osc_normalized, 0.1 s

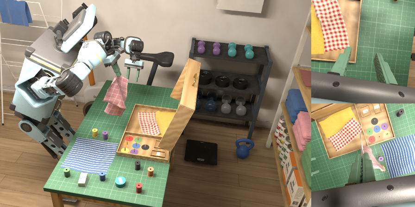R 471 -166 420, 37 -5 -93, -16 -99 -1, 1. L 503 67 254, -6 -41 -91, -99 16 0, 46. Base. Camera 806 -1630 1280, -7 82 -57, 99 12 4

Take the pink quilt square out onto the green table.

[0.000, 0.000, 0.000, 0.000, 0.000, 0.000, 0.99, 0.000, 0.000, 0.000, 0.000, 0.000, 0.000, 0.16, -0.049, -0.067, -0.025]
